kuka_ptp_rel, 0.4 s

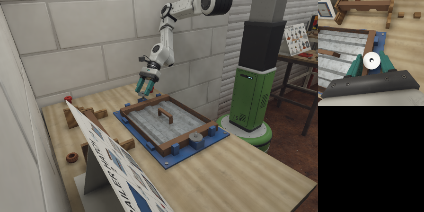R joints 96 85 -147 133 -16 -29 -100, 676 -112 88, 67 24 -71, 34 -94 0, 49. Torso joints 521. Base. Camera 1095 696 493, -47 -74 -48, -83 55 -4

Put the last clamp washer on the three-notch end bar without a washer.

PTP_REL {A1 1.32, A2 -2.49, A3 -0.05, A4 -1.01, A5 1.35, A6 0.11, A7 -3.58}
GRIP(39.2)
